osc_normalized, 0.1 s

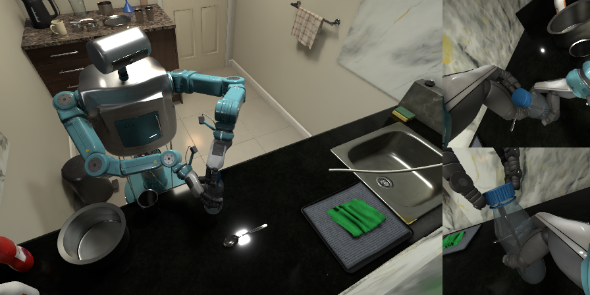R 649 187 103, 34 80 -50, 92 -39 0, 50, tips 15 14 124, 20 76 125, 4 81 125. L 643 170 222, 0 0 -100, -79 61 0, 48, tips 15 -14 124, 24 -78 125, 6 -77 125. Camera 1071 -32 877, -60 31 -74, 43 90 3

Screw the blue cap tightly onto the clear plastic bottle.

[0.000, 0.001, 0.000, 0.000, 0.000, 0.000, 0.28, 0.000, 0.000, 0.000, 0.000, 0.000, 0.000, 0.000, 0.000, 0.000, -0.001, 0.002, -0.005, 0.002, -0.002, 0.223, -0.08, 0.000, 0.000, 0.000, 0.000, 0.000, 0.000, 0.000, 0.000, 0.000]
